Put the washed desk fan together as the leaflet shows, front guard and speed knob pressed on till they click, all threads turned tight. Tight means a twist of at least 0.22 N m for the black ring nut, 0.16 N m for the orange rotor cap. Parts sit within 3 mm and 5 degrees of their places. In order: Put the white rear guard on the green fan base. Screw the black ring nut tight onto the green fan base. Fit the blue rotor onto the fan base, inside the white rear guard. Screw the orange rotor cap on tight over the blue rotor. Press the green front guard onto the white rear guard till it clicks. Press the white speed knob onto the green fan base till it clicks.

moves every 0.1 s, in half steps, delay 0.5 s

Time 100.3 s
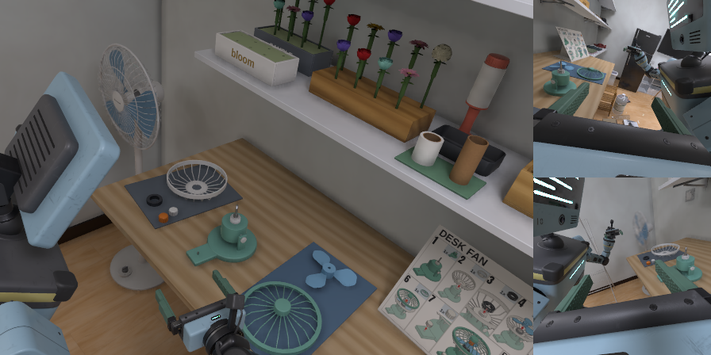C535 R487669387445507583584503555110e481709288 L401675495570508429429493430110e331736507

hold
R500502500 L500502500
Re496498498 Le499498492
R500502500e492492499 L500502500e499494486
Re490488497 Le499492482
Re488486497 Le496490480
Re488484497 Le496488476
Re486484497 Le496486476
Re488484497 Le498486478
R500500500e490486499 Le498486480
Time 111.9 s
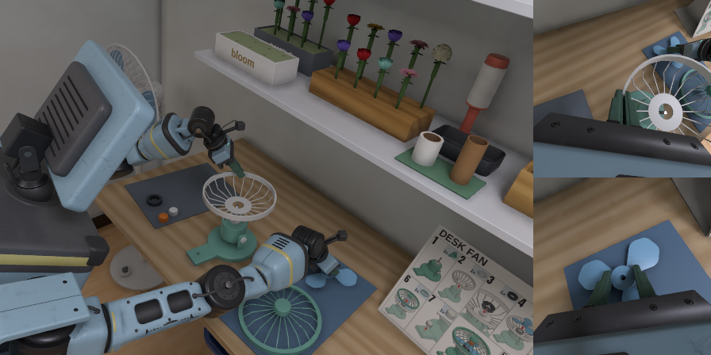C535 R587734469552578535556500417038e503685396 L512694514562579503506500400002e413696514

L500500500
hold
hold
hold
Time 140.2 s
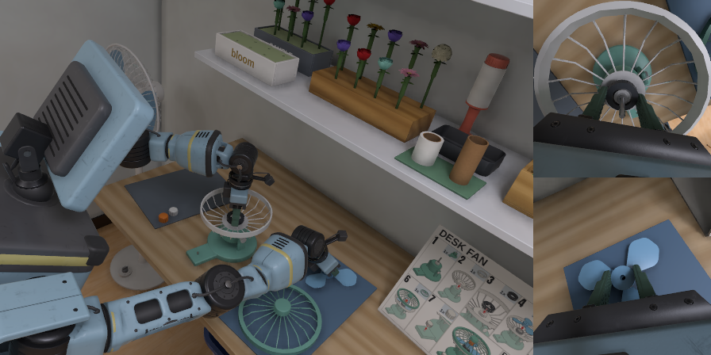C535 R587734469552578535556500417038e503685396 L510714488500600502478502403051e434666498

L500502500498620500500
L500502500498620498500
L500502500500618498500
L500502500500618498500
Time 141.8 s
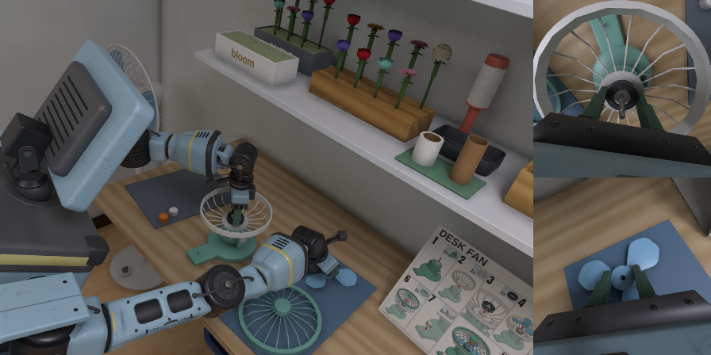C535 R587734469552578535556500417038e503685396 L511714488500600501492499600051e434666497

L500498500498382502500
L500500498500382502500
L500502498500382502500
L500500500500382502500
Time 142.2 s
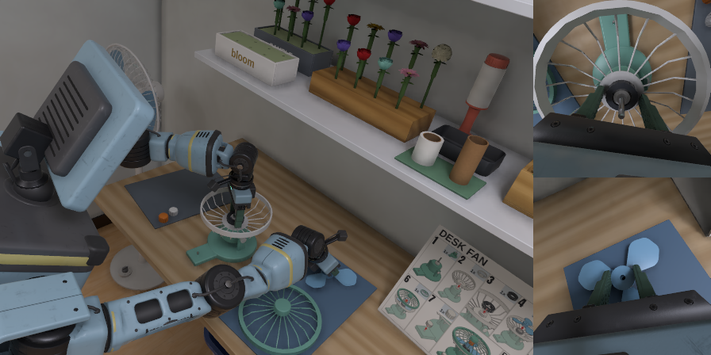C535 R587734469552578535556500417038e503685396 L511714488500600500457500590062e434666497

L500500500500382502500
L500500500500382502500
L500500500500382502500
L500500500498382502500
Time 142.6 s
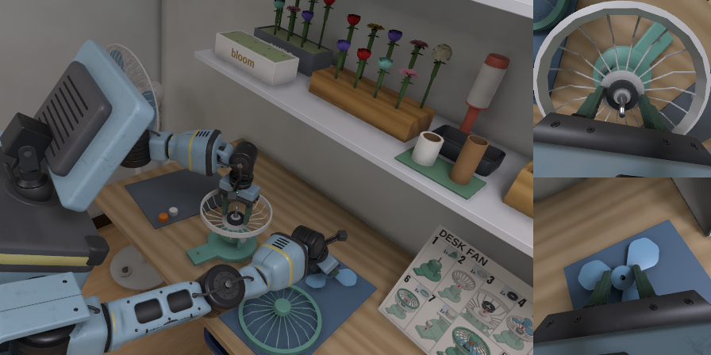C535 R587734469552578535556500417038e503685396 L511714488500600500403500526062e434666497

L500500500500382502500
L500500500500382502500
L500500500500390502500
L500500500500430500500
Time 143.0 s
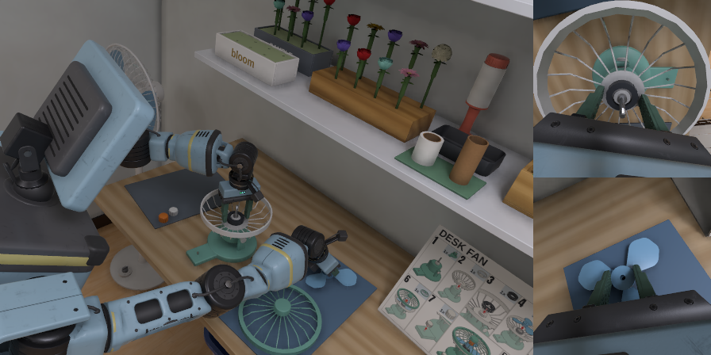C535 R587734469552578535556500417038e503685396 L511714488500600500418500442062e434666497

L500500500500474500500
hold
hold
hold
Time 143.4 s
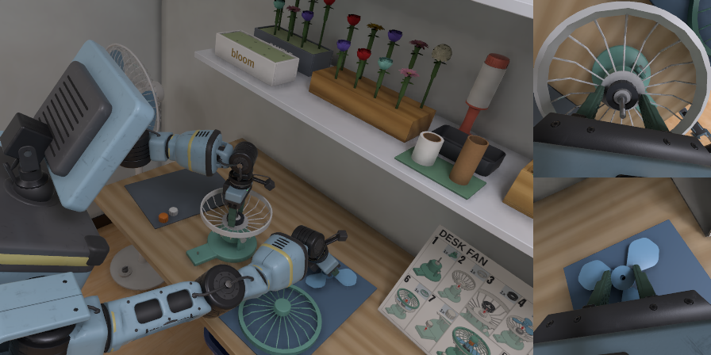C535 R587734469552578535556500417038e503685396 L511714488500600500489500401062e434666498

L500502500500500500460
L500504500500502500460
L498504500500504500460
L498504500500510500490
L498504500500548500490
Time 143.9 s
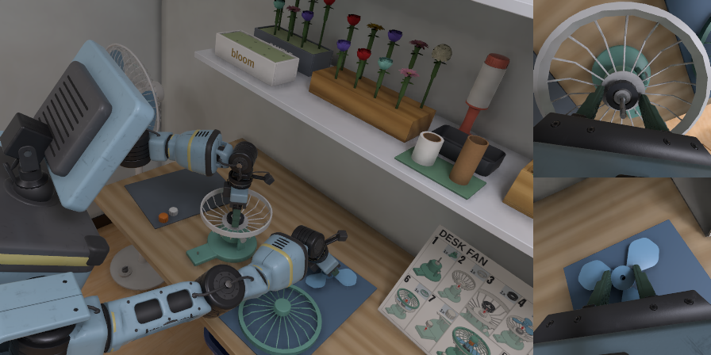C535 R587734469552578535556500417038e503685396 L511714488500600500501500400062e434667498

L500504500500588498490
L500504500500612498500
L498504500500618498500
L498504500500620498500
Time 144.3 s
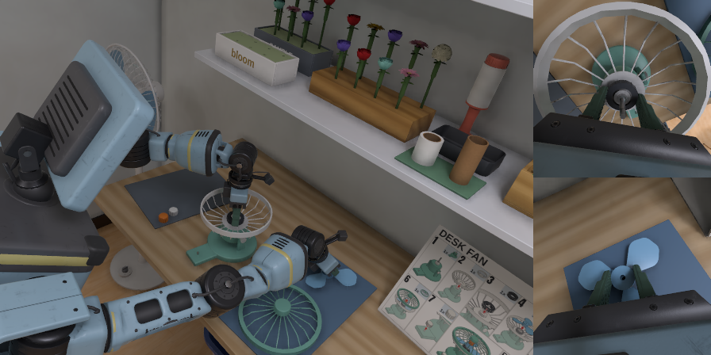C535 R587734469552578535556500417038e503685396 L511714488501600500499500400050e433667498

L498504500502618496500
L500506500502620496500
L500506500502620496500
L500508500502620496500
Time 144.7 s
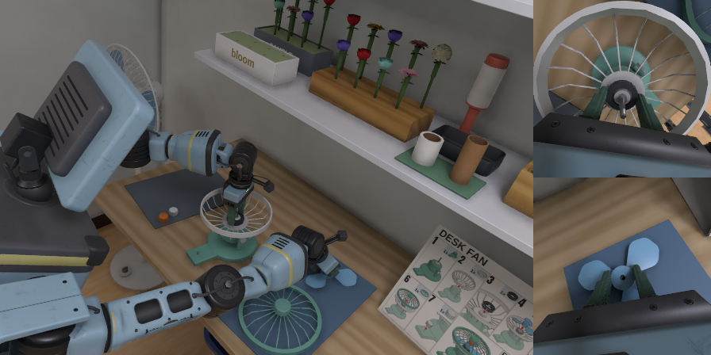C535 R587734469552578535556500417038e503686396 L511714488500600499448500414050e434667497

L500510500500616496500
L500510500500592496500
L500512500500568496500
L500512500498548496500
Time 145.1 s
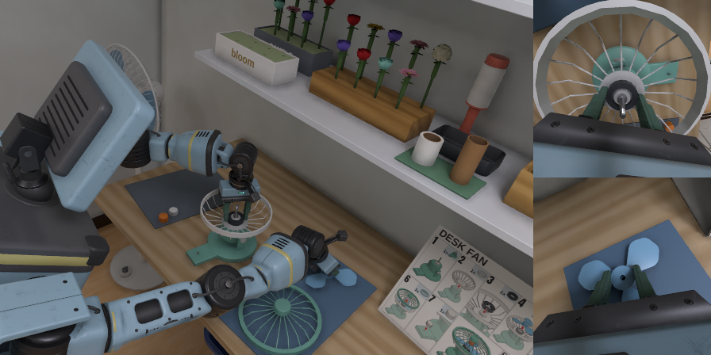C535 R587734469552578535556500417038e503685396 L511714488499600499400499495050e434666497

L500512500498534498500
L500512500498518498500
hold
hold
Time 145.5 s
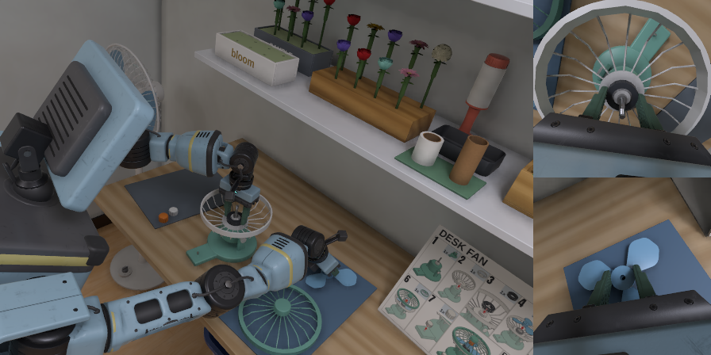C535 R587734469552578535556500417038e503685396 L511714488499600501423499563050e434666497

hold
hold
L500512500498508498500
L500514500498512498500
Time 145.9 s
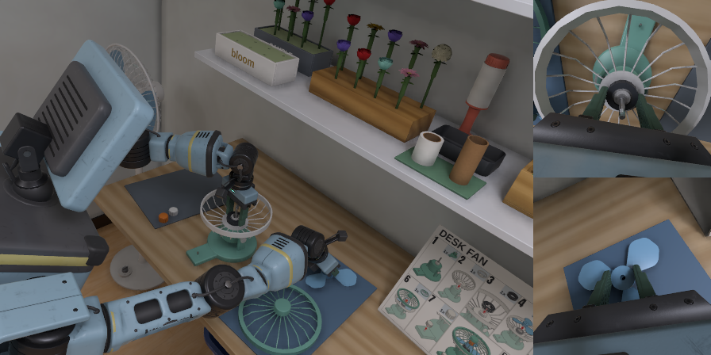C535 R587734469552578535556500417038e503686396 L511714488500600501437499577050e434666497

L498514500498510498500
hold
hold
hold
hold
